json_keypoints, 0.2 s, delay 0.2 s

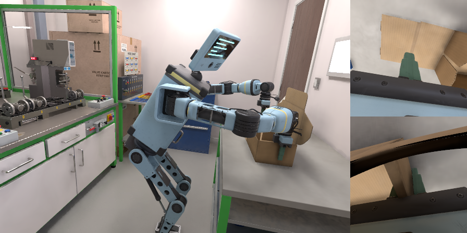R 597 -164 46, 0 0 -100, 3 -100 0, 16. L 582 290 137, 1 -1 -100, 2 -100 1, 0. Base. Camera 252 -1210 485, -18 95 -26, 98 21 6
{"right": {"points": [597.2, -163.7, 166.3, 596.7, -145.3, 46.3, 597.8, -181.8, 46.2]}, "left": {"points": [581.5, 291.6, 256.8, 582.3, 280.2, 137.0, 581.9, 300.2, 136.7]}, "base": [0.0, 0.0, 0.000]}

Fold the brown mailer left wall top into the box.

{"right": {"points": [598.5, -164.5, 156.0, 597.1, -146.8, 36.0, 598.2, -183.2, 36.1]}, "left": {"points": [584.2, 377.5, 223.2, 585.1, 366.4, 103.2, 584.6, 386.9, 103.1]}, "base": [0.0, 0.1, 0.000]}
